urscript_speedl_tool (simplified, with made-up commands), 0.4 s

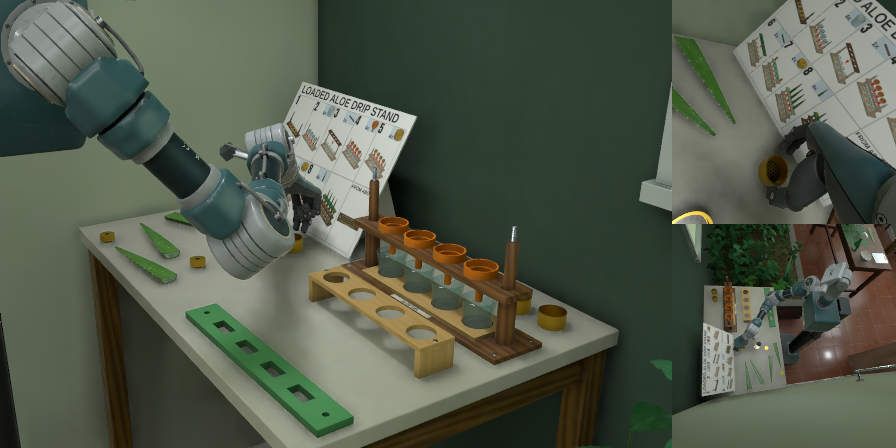R -82 555 1445, 0 100 -1, 44 1 90, 55, tips 15 11 124, 24 81 125, 6 81 126, -10 40 66, -22 39 60. Base. Camera 595, 0 35 94, 100 -1 0

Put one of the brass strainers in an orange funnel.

speedl(in_tool([0.000, 0.001, 0.027, 0.00, 0.00, 0.00]), a=5)
rq_move(146)
set_thumb([0.000, 0.012, 0.000])
set_index([0.000, -0.016, 0.000])
set_middle([0.000, -0.016, 0.000])
set_ring([0.000, 0.000, 0.000])
set_little([0.000, 0.000, 0.000])
set_base([0.000, 0.000, 0.000])
